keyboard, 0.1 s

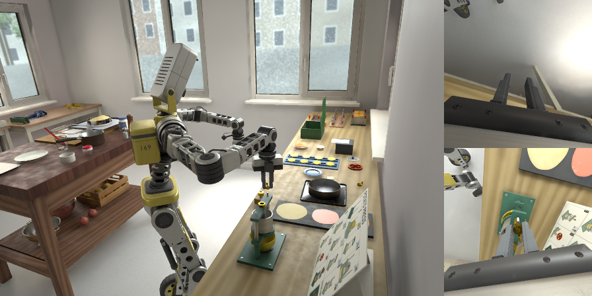R 143 559 1066, 0 100 1, 100 0 4, 17. L 59 680 1663, 0 100 0, 27 0 96, 28. Base. Camera 807, -2 35 94, 100 6 0

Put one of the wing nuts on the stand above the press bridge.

R> x17
